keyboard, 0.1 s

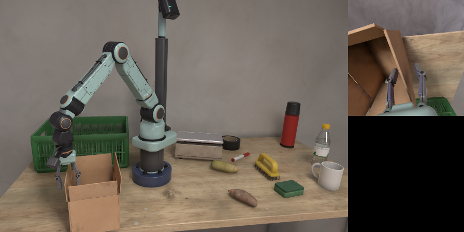R -307 410 683, 0 100 8, -95 2 -32, 40. Camera 543, 1 27 96, 100 -3 0

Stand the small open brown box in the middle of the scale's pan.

> f4
